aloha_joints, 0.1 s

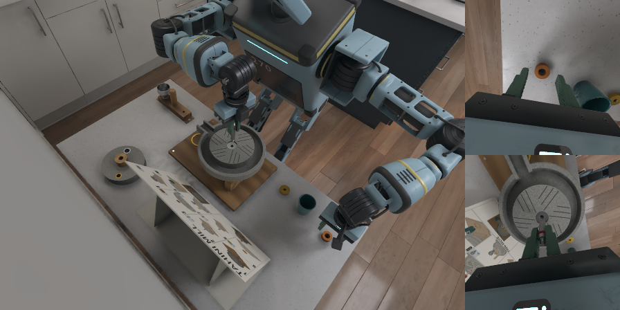R joints 124 -2 -80 87 96 -100 -170, 420 94 227, 0 0 -100, -99 17 0, 13. L joints 116 87 -104 109 85 -76 22, 395 497 43, -1 0 -100, 0 -100 0, 52. Torso joints 388. Base. Camera 836 445 864, -44 -37 -82, -69 73 4
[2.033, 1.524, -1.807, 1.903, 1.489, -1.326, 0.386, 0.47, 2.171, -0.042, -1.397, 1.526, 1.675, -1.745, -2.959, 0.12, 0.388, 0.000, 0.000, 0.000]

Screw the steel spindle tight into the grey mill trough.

[1.989, 1.510, -1.826, 1.888, 1.467, -1.265, 0.392, 0.44, 2.135, -0.036, -1.421, 1.544, 1.641, -1.720, -2.954, 0.00, 0.388, 0.000, 0.000, 0.000]
